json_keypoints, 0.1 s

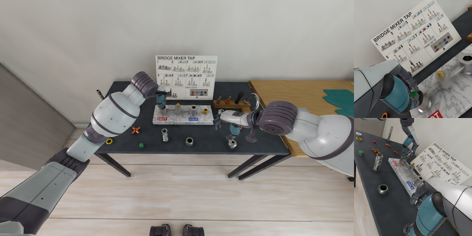R 524 -226 898, 1 0 -100, 83 55 1, 56, tips 22 20 153, 34 96 154, 9 96 154. L 719 105 892, 0 0 -100, -99 11 0, 10, tips 21 -42 153, 34 -73 155, 8 -71 154. Base. Head 1 52. Camera 204 1 1407, 62 1 -78, 2 -100 0
{"right": {"points": [523.2, -226.6, 1018.2, 492.9, -247.4, 897.8, 555.9, -205.5, 898.5], "thumb": [21.6, 20.0, 153.5], "index": [33.6, 96.1, 154.5], "middle": [9.2, 96.3, 154.3]}, "left": {"points": [718.4, 104.8, 1011.7, 703.9, 106.6, 891.7, 733.7, 103.5, 891.8], "thumb": [21.4, -42.0, 153.0], "index": [34.3, -73.1, 154.7], "middle": [8.4, -71.5, 153.6]}, "base": [0.0, 0.0, 0.000], "head": [0.017, 0.901]}

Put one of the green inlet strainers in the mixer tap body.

{"right": {"points": [523.0, -226.4, 1018.5, 492.9, -247.2, 898.2, 555.7, -205.4, 898.8], "thumb": [21.7, 20.1, 153.5], "index": [33.6, 96.3, 154.5], "middle": [9.1, 97.0, 154.5]}, "left": {"points": [718.0, 105.6, 1010.2, 708.5, 106.9, 890.2, 728.4, 104.8, 890.3], "thumb": [24.1, -53.1, 150.0], "index": [32.4, -64.2, 151.7], "middle": [9.0, -69.1, 152.9]}, "base": [0.1, -0.1, 0.000]}
